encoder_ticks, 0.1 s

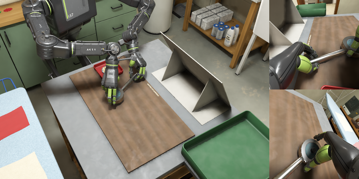R joints 89 25 -102 84 56 -94 116, 577 -175 49, 0 -1 -100, 59 -81 1, 96, tips 15 -12 123, 24 105 125, 6 106 126, -10 41 64, -22 39 57. L joints 67 29 -84 99 33 -57 100, 549 -8 28, 7 -50 -86, -99 -15 0, 17, tips 15 -32 124, 24 -63 125, 7 -64 125, -10 -43 56, -22 -42 51. Torso joints 396. Base. Camera 1243 -719 1001, -47 49 -73, 72 69 0
3063,2329,890,3003,2688,980,3365,96,15,-12,123,24,105,125,6,106,126,-10,41,64,-22,39,57,2813,2374,1098,3174,2420,1394,3187,17,15,-32,124,24,-63,125,7,-64,125,-10,-43,56,-22,-42,51,396,0,0,2048

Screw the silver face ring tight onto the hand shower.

3090,2423,862,3110,2645,1158,3140,96,14,-13,123,24,105,125,6,106,126,-10,41,65,-21,40,58,2816,2374,1098,3175,2426,1391,3184,2,17,-61,112,21,-45,118,5,-51,120,-10,-43,55,-22,-42,51,393,0,0,2048
